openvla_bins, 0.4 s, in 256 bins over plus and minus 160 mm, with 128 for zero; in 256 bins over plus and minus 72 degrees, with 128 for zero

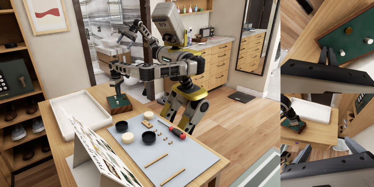R -137 -394 1431, -58 82 -3, -74 -51 44, 110. L -152 1 1253, 8 90 43, -44 42 -79, 7. Base. Camera 1408, -8 -90 -43

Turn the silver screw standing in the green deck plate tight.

128 128 128 128 128 128 255 128 129 128 128 128 128 52 128 128 128
